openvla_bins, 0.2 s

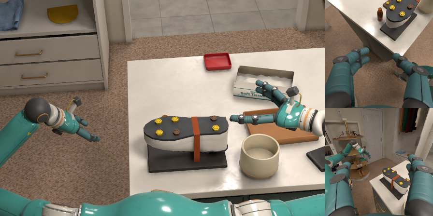R 227 -15 1419, -83 -27 48, 54 -57 62, 126, tips 0 -75 146, 12 74 147, -12 74 147. L -232 73 1685, 47 28 84, 67 50 -55, 53, tips 0 41 146, 12 -30 147, -12 -30 147. Base. Camera 1364, -4 -76 -65

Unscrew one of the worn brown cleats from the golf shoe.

128 128 128 128 128 128 255 128 128 128 128 128 128 128 128 128 125 110 146 129 95 121 80 128 121 128 128 131 128 128 131 128 128 128 128
